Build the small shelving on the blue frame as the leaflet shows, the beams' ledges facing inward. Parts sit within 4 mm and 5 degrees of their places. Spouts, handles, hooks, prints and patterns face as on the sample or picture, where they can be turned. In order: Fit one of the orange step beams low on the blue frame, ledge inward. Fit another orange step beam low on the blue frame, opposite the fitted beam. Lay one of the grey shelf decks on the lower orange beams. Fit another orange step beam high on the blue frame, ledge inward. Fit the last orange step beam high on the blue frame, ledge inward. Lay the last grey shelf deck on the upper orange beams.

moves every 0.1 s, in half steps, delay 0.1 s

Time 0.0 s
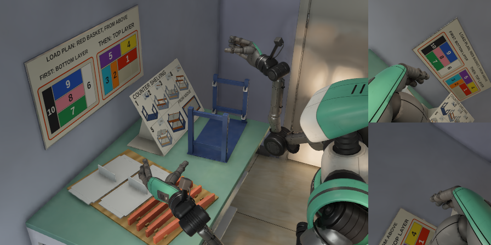C533 R540649617404484525525500597096t515488623i521606624m504606625r487607622l472604602e590741587 L482686482511495599599493488096t515512623i521394624m504394625r487393622l472396602e554755430

hold
R502490499e480496474 L502490499e503492490
R507472498499500502500e456484432 L504474499e507472475
R507454498e444462398 L505454497501500502500e509450465
R505446497e449446389 L503446497e512438464
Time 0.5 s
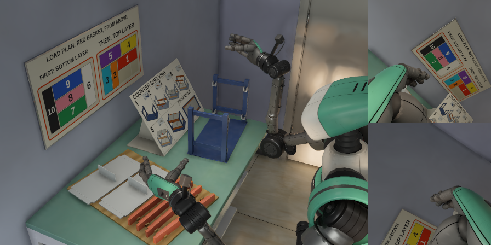C533 R541646617405484525525501597096t515488623i521606624m504606625r487607622l472604602e586740582 L482683482511495599599494488096t515512623i521394624m504394625r487393622l472396602e554753428

R502450499500500500500e459440390 L502450499500500500500e513438468
R498462499e472442395 L498464501e515444473
R493480502e480454404 L495482503e515460475
R491496502e484472429 L495498503e510480480
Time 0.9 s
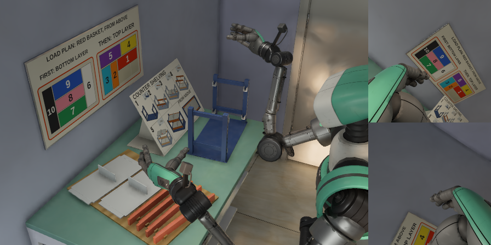C533 R541636617404484525525500597096t515488623i521606624m504606625r487607622l472604602e577728560 L482673482512495599599494488096t515512623i521394624m504394625r487393622l472396602e556740421

Re489490464 L498506501499500498500e503498490
R498502501 Le499502498
L500496500500500500500
R504498501500500500500
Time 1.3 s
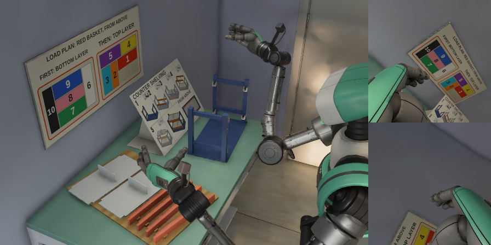C533 R540637617404484525525501597096t515488623i521606624m504606625r487607622l472604602e575725551 L481674482512495599599493488096t515512623i521394624m504394625r487393622l472396602e557738419

hold
B504504504
R500498500 B511512511
B520522520
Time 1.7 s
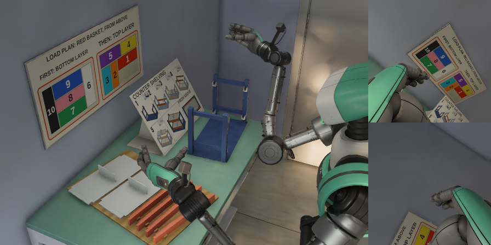C533 R539637616404484524525501597096t515488623i521606624m504606625r487607622l472604602e575725550 L481673481511496599599494489096t515512623i521394624m504394625r487393622l472396602e557738418

B527530527
B532536532
B535539535
B535539535
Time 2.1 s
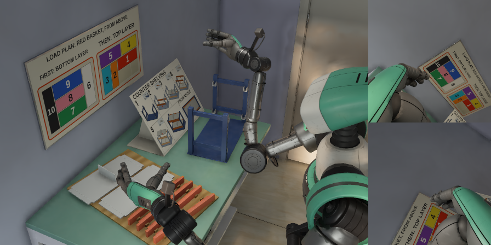C533 R514637600403484517517501599096t515488623i521606624m504606625r487607622l472604602e558725539 L467674460503495600600493497096t515512623i521394624m504394625r487393622l472396602e549738406

B533537533
B528532529
B522524523
L505496503 B514515515
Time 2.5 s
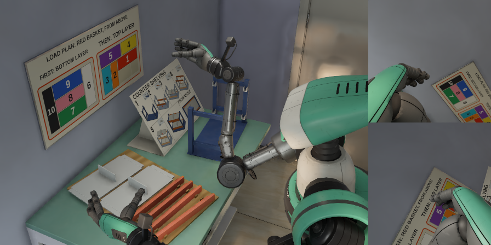C533 R486637576402484507508500600096t515488623i521606624m504606625r487607622l472604602e533724518 L452674432494495600600493506096t515512623i521394624m504394625r487393622l472396602e539738385

hold
hold
R509498506500500500500
hold
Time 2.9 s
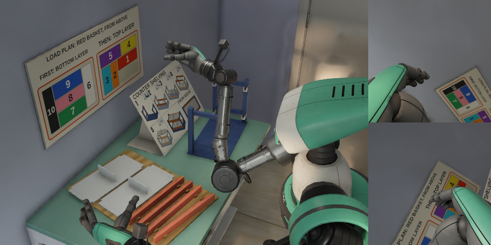C533 R484637574401484507507501600096t515488623i521606624m504606625r487607622l472604602e531724516 L452674431493495600600493507096t515512623i521394624m504394625r487393622l472396602e538738383

hold
hold
hold
hold
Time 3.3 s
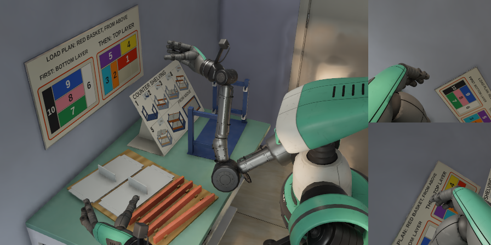C533 R484636574401485507507500600096t515488623i521606624m504606625r487607622l472604602e531724516 L452674430493495600600493507096t515512623i521394624m504394625r487393622l472396602e538738383

R497512495502500494500t500501500i500499500m500499500r500499500l500499500e508512517
R490526483504498486500t500506501i500494501m500493500r500493500l500495503e516526533
R481544470508496479500t500511501i500489501m500488500r500488500l500492504e528538549
R479556463509496473500t500515501i500486501m500488500r500488500e537544562
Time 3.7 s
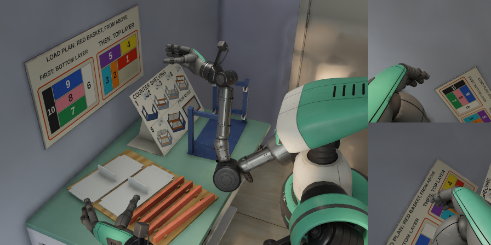C533 R482641571400492505505497600090t515494624i521599625m504600625r488600622l472600605e534729521 L452674430493495600600493507096t515512623i521394624m504394625r487393622l472396602e538738383

R476570458513494468500t500513500i500488500m500488500r500488500l501493503e546544576
R476574456514492464500t500512500i500489500m500488500r500488500l501493503e551538588
R477578454516490463500t500513500i500489500m500488500r500488500l500489503e553528587
R479580455516490463500t500513500i500488500m500488500r500488500l500486502e548522560
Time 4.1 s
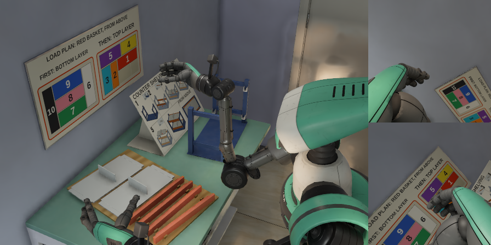C533 R477657562401515501500488599058t515510624i521583626m504584625r488584622l473590609e544736537 L452674431493495600600493507096t515512623i521394624m504394625r487393622l472396602e538738383

R481582456516488465500t500511500i500488500m500488500r500488500l500488500e540524529
R485580455517486467500t500509500i500488500m500488500r500488500l500490499
R487578455517486467500t500509500i500494500m500493500r500495500l500490500
R488578460517486467500t500502500i500495500m500495500r500495500l500495500
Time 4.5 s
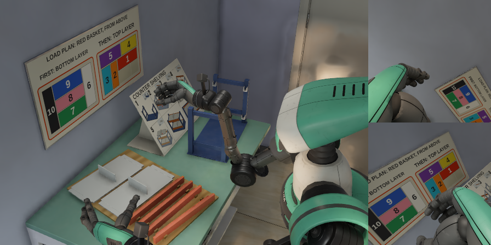C533 R474672554406535497489479597034t515522624i521570626m504571625r488571622l473576609e550740541 L452674430493495600600493507096t515512623i521394624m504394625r487393622l472396602e538738383

R487576463519486468500t500503500m500497500r500497500l500495500
R488572466519486468500t500502499i500497499
R490568468519486468500t501511497i500493498m500497499e520506518
R491566471519484468500t500501500i500499500m500499500
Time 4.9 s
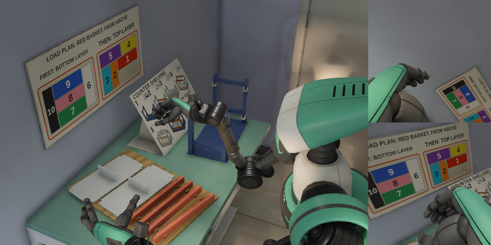C533 R472688546417556495474471592025t515526624i521566625m504567625r488568622l472569609e556744542 L452674431493495600600493507096t515512623i521394624m504394625r487393622l472396602e538738383

R493564473518484470500t500506499i500497500m500498499
R492560475518484470500t499496501i500503501m500501500
R492558477518484470500
R491556479518484470500t500496501
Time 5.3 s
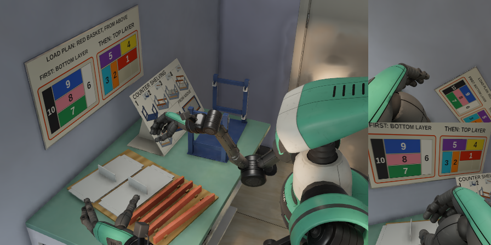C533 R471704540434575495456466583022t515529624i521565625m504566625r488567622l472569609e559745546 L452674431493495600600493507096t515512623i521394624m504394625r487393622l472396602e538738383

R493554481518484470500 L500500500
R494554482518482470500i500501500
R494554484518482470500e499492518
R494554484517482469500
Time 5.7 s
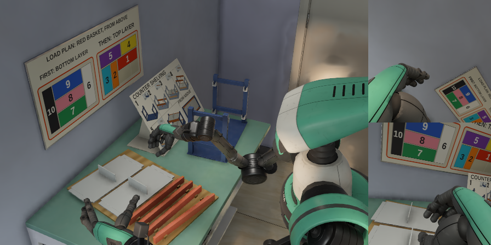C533 R470714537449586498442467574025t515527624i521566625m504567625r488567622l472569609e560744547 L452674430493495600600493507096t515512623i521394624m504394625r487393622l472396602e538738383

R492554483517482469500
R493558481515482469500
R492562483515482469500
R494566484512482470500
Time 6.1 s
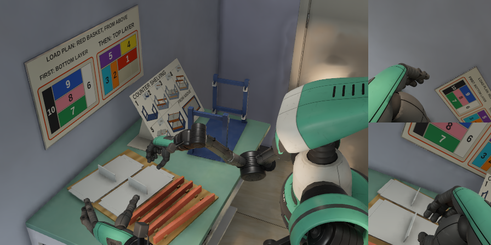C533 R469726534469595503427474563025t515527624i521567625m504567625r488567622l472569609e559742549 L452674431493495600600493507096t515512623i521394624m504394625r487393622l472396602e538738383

R493574486512482472500
R495578486509486475500
R498566491507492483500
R500548494503496490500
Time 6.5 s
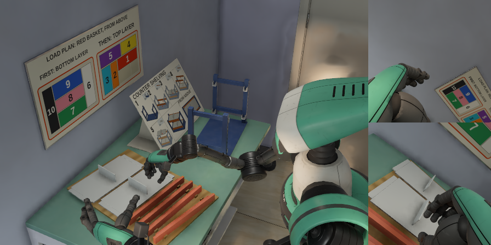C533 R469743531488599509416485552025t515527624i521567625m504567625r488567622l472569609e560743549 L452674431493495600600493507096t515512623i521394624m504394625r487393622l472396602e538738383

R501526498
hold
hold
hold
hold
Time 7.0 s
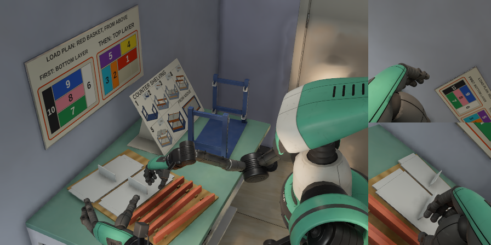C533 R469746531489599509415486552025t515527624i521567625m504567625r488567622l472569609e561744549 L452674430493495600600493507096t515512623i521394624m504394625r487393622l472396602e538738383

hold
R500498500
hold
hold
R500498500
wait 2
R499514502
R498530506e516502510
R499544510502500501500
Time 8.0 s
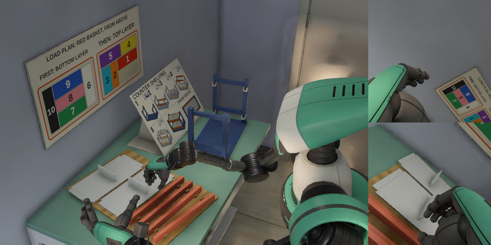C533 R469748531489599509415486552025t515527624i521567625m504567625r488567622l472569609e561744549 L452674430493495600600493507096t515512623i521394624m504394625r487393622l472396602e538738383

R501548511
R500548506
R499542502
R500536500
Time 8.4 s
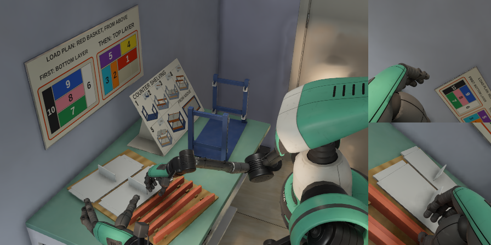C533 R469757533489599509415486551025t515527624i521567625m504567625r488567622l472569609e565745550 L452674431493495600600493507096t515512623i521394624m504394625r487393622l472396602e538738383

R500534500
R500530500
R500524500t500502500i500497500m500498500r500497500l500497500
R502514501t500505500i500495500m500496500r500495500l500495500
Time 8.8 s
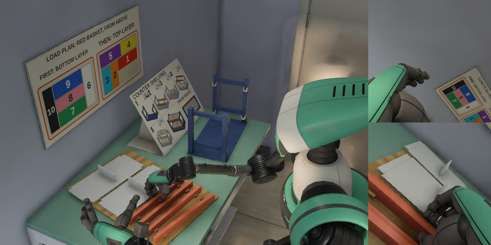C533 R469764533489599509415486551024t515527624i521566625m504567625r488567622l472569609e569747550 L452674431493495600600493507096t515512623i521394624m504394625r487393622l472396602e538738383

R502506499i500495500r500495500l500495500
Rt500504500i500495500m500496500r500495500l500495500
R503500497t500499500i500499500m500496500r500495500l500495500
Rt500498500m500496501r500495500l500495500
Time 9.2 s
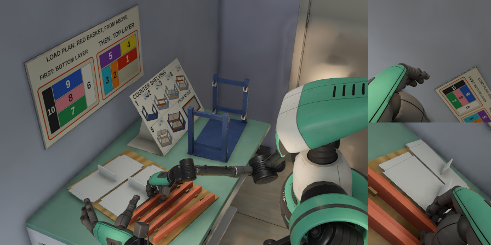C533 R469765533489599510415486551016t515531624i521562626m504562625r488561622l472563609e569747550 L452674431493495600600493507096t515512623i521394624m504394625r487393622l472396602e538738383

Rm500496501r500495500l500495500
R502498499m500495500r500494500l500495500
Rm500494500r500494500l500495500
Rm500494500r500499499l500496500
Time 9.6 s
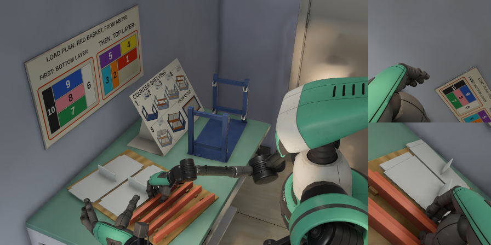C533 R469765533489599509415486551014t515530624i521562626m504556626r487556623l472555609e569747550 L452674431493495600600493507096t515512623i521394624m504394625r487393622l472396602e538738383

Rt500501500i500499500m500499500r500497499l501499500
Rt500506499i500497499m500500499
Rt501511497i500494498m500499498r501497499
R500500500t501513496i500494498m500497498r501496498
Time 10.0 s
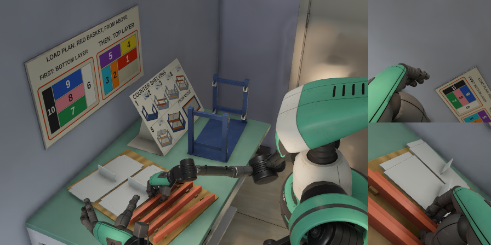C533 R470765533489599509415486551011t515532624i521560625m504554626r487555623l473554609e569747550 L452674431493495600600493507096t515512623i521394624m504394625r487393622l472396602e538738383

Rt501511497
Rt501511497i499495499m500497499l500499500
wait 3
R500488500
R502476501r500498499
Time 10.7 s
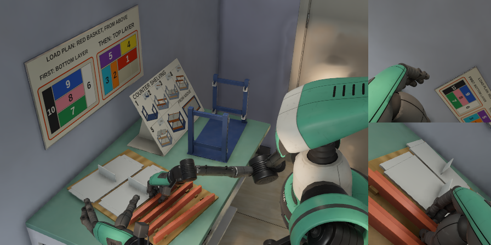C533 R470765533489599509415486551008t515533624i520558625m504553625r487554622l473554609e569747550 L452674430493495600600493507096t515512623i521394624m504394625r487393622l472396602e538738383

R502456501
R502446501
R500446500t500512497i500496499m500496499
R500458500
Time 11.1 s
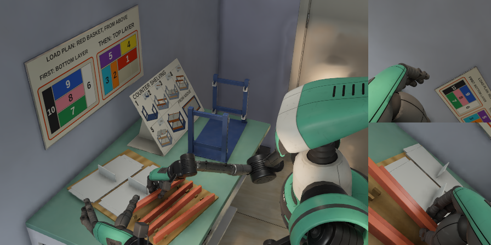C533 R470757533489599509415486551006t516534624i520557625m504553625r487553621l473554609e566746550 L452674431493495600600493507096t515512623i521394624m504394625r487393622l472396602e538738383

R500476500i500495499
hold
hold
R511486513499496502500
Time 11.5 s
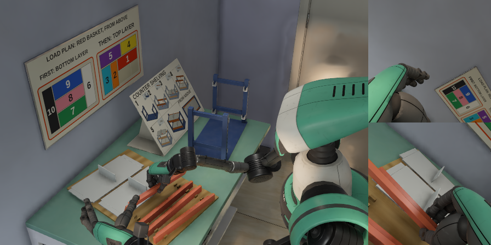C533 R470753533489599509415486551006t516534624i520557625m503553625r487553621l473554609e565745550 L452674431493495600600493507096t515512623i521394624m504394625r487393622l472396602e538738383

R522474527501492502500
R536458545501488504500e535488549
R545448556503484505500t499512496
R553436564503482503500
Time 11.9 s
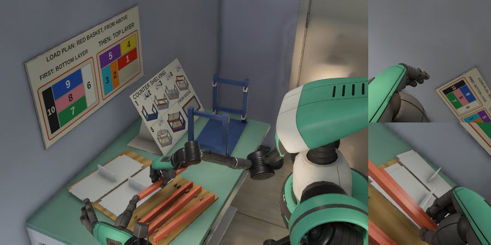C533 R474747539486599509413483546006t516534624i520557625m503553625r487553621l473554609e571743558 L452674430493495600600493507096t515512623i521394624m504394625r487393622l472396602e538738383

R557428565504482501500
R557424565505484497500
R556420561505486495500
R555418556505488491500
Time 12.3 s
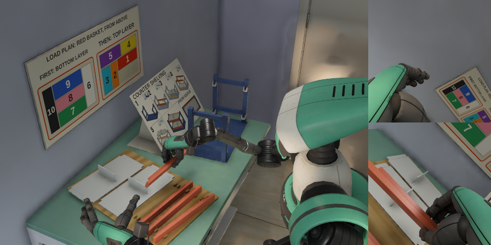C533 R484735550484598510409482536006t516534624i520557625m503553625r487553621l473554609e578739566 L452674431493495600600493507096t515512623i521394624m504394625r487393622l472396602e538738383

R554414552506492485500e491454541
R553410543508498479500e479420563
R548406536509502473500e477384579
R547408527509506467500t498512496e477362577
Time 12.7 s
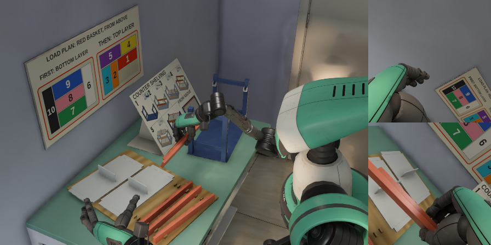C533 R496715561494599514405490530006t516534624i520557625m503553625r487553621l473554609e577724579 L452674431493495600600493507096t515512623i521394624m504394625r487393622l472396602e538738383

R545410525509510465500e490344568
R560424533507512465500e526346557
R573438544504510468500e561364541
R571460546500504477500e594384527
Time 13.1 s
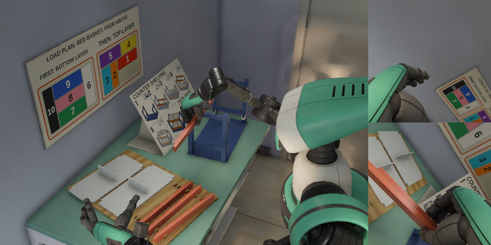C533 R508699567518597519407510535006t515534624i520557625m503553625r487553621l473554609e581694591 L452674430493495600600493507096t515512623i521394624m504394625r487393622l472396602e538738383

R559480541497500487500e621376512
R552494537496498491500e626388494
R556498538495498495500e627404476
R570508550491496495500e638424458
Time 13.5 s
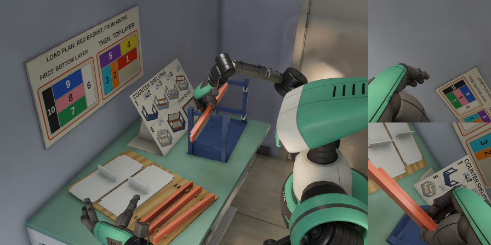C533 R520695575527595518408519535006t515534624i520557625m503553625r487553621l473554609e605672590 L452674431493495600600493507096t515512623i521394624m504394625r487393622l472396602e538738383

R585518562486494498500e648446442
R591526570485494502500e637476435
R589532569484492504500
R583540568484490504500
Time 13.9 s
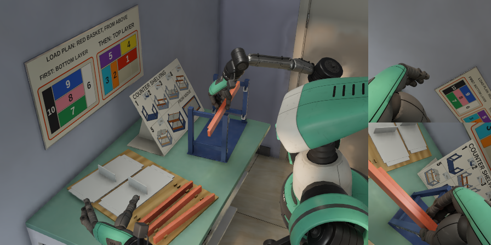C533 R537699587526596511407522529006t515534624i520557625m503553625r487553621l473554609e632666578 L452674430493495600600493507096t515512623i521394624m504394625r487393622l472396602e538738383

R577546568486490505500
R573554569488492505500
R567560568489492503500
R559568567489494503500
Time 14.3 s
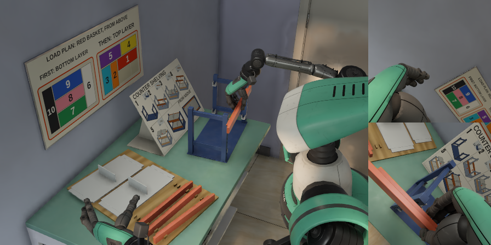C533 R551707599522597505405521522006t515534624i520557625m503553625r487553621l473554609e643669571 L452674431493495600600493507096t515512623i521394624m504394625r487393622l472396602e538738383

R546576566491494502500
R532584565493496502500e501528504
R521590560496498501500t497512496m501497499e492528514
R510590555
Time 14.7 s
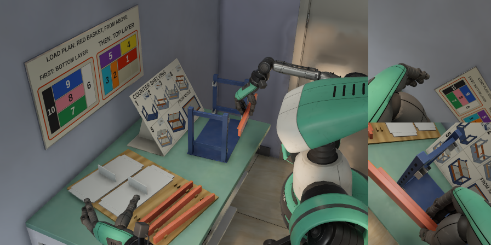C533 R562725614520598498404520517006t515534624i520557625m503553625r487553621l473554609e645676569 L452674431493495600600493507096t515512623i521394624m504394625r487393622l472396602e538738383

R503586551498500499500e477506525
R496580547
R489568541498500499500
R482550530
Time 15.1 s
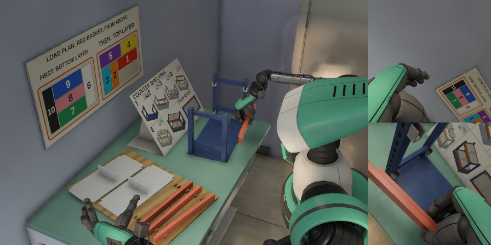C533 R563741623521598497404521517006t515534624i520557625m504553626r487554622l473554609e642677573 L452674431493495600600493507096t515512623i521394624m504394625r487393622l472396602e539738383

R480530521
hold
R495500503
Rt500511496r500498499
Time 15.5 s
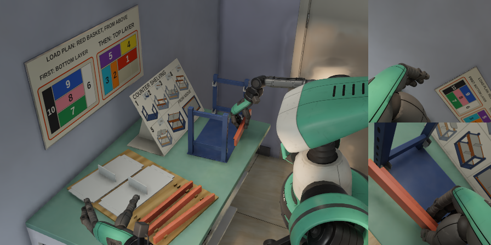C533 R560749628521598496404521517007t513534624i520557625m504554626r487553621l473554609e636679578 L452674431493495600600493507096t515512623i521394624m504394625r487393622l472396602e539738383

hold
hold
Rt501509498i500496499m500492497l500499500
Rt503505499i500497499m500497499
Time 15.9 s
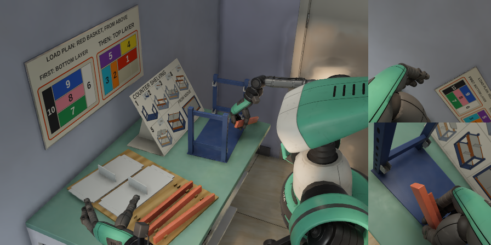C533 R559748628521598496404521517000t513541622i520554624m504551625r487553621l473554609e636679578 L452674431493495600600493507096t515512623i521394624m504394625r487393622l472396602e539738383

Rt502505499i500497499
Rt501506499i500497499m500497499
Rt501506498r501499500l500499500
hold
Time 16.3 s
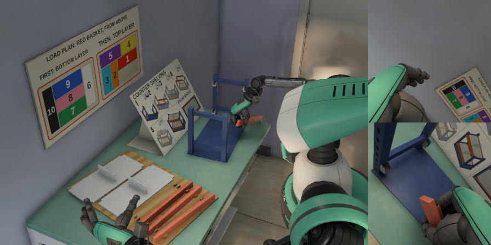C533 R560748628521598496404521517000t515542622i521553624m504549625r487553621l473553609e637679578 L452674431493495600600493507096t515512623i521394624m504394625r487393622l472396602e539738383

R501504498t501507498i500496499
R500514492
R499522487l500499500
R500526485m501497499
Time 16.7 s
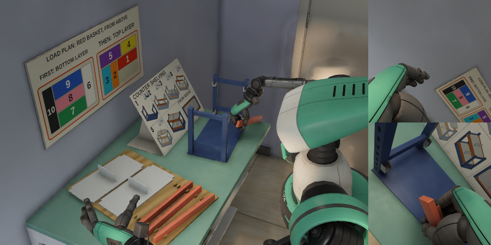C533 R560750628521598496404521517000t515542623i521553625m504549625r488553621l472552609e637679578 L452674431493495600600493507096t515512623i521394624m504394625r487393622l472396602e539738383

R502528486i500495498
R502530486l500499500
R500530485
R498528483t501507497
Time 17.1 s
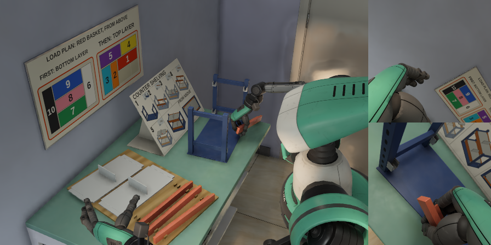C533 R560756625521598496404521517000t515543623i521553624m505548625r488552621l472551609e637679578 L452674431493495600600493507096t515512623i521394624m504394625r487393622l472396602e539738383

R499526481
R499522479l500499500
R497520479
R496516476
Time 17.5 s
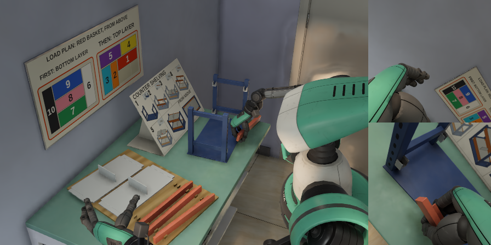C533 R559761622521598496404521517000t515543622i521553624m505548625r488552621l472550609e637679578 L452674431493495600600493507096t515512623i521394624m504394625r487393622l472396602e539738383

R494514476l501499500
R497512474
R495510474t501504499i499497499m500498499
R494508476t500501500i500499500m500499500l499500500
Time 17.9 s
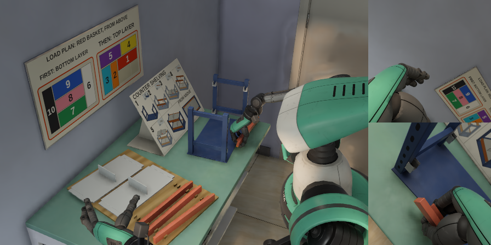C533 R558765616521598496404521517000t515543622i521553624m505548625r488552621l473549609e637678577 L452674431493495600600493507096t515512623i521394624m504394625r487393622l472396602e539738383

R495504480t500499500i500501500m500501500r500501500l499501500
R497502489t500499500i500502500m500502500r500502500l500503500
Rt500498500i500502500m500503500r500503500l500504500
Rt500497500i500503500m500503500r500503500l500504500
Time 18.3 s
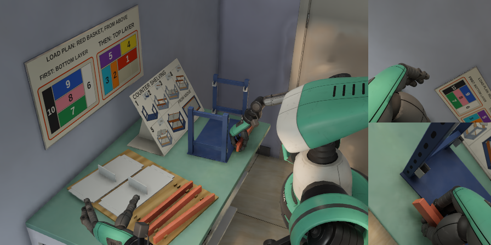C533 R557766613521598496404521517000t515541623i521554625m505550625r488553621l472550609e637678577 L452674431493495600600493507096t515512623i521394624m504394625r487393622l472396602e539738383

Rt500492500i500506500m500508500r500508500l500507500
Rt500492501i500507500m500510500l500510500
Rt500493501i500507500l500507500
Ri500503500l500506500
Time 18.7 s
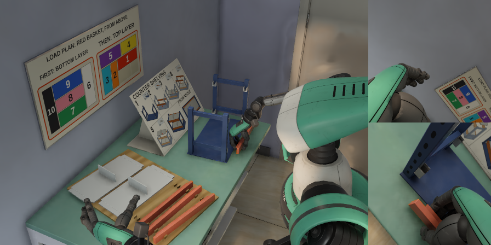C533 R557766613521598496404521517010t515535623i521561625m505558625r488560621l472558609e637678577 L452674431493495600600493507096t515512623i521394624m504394625r487393622l472396602e539738383

Rt500499501i499500500
Rt500497501i500502501m499504500r500504501l500506500
R500498500t500494501i500505501m499507500r500507501l500508500
R498496499t500495500i500505500e502506499
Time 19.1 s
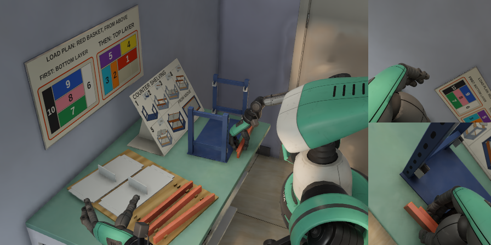C533 R557766613521598496404521517019t515530624i521565626m504563625r488564622l472566609e637678577 L452674431493495600600493507096t515512623i521394624m504394625r487393622l472396602e539738383

R498496501i500502500
R499496504
R506496516501502504500t500499500
R511498528502502507500
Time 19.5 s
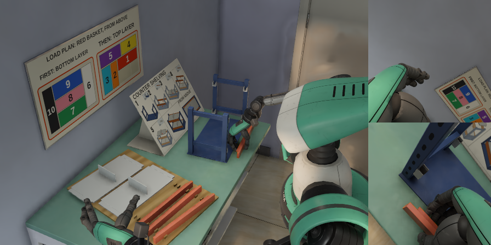C533 R557765613521598496404521517027t515526624i521568626m504568625r488568622l472571609e637679577 L452674431493495600600493507096t515512623i521394624m504394625r487393622l472396602e538738383

R518498540503504511500
R521500545505506514500
R524500550504506516500
R522500549504506516500
